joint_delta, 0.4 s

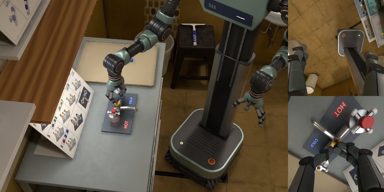R joints 22 9 74 9 -96 14, 535 -306 963, 0 0 -100, 96 -28 0, 8, tips 0 -13 145, 12 12 146, -12 13 147. L joints -32 6 130 7 -98 91, 243 249 971, -1 -2 -100, -7 -100 2, 126, tips 0 75 145, 12 -74 147, -12 -74 147. Torso joints 928. Base. Camera 1306 462 2244, -51 -40 -76, -61 79 -1

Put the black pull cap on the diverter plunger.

R500500500500500500506t500496500i500504500m500504500 B500500500
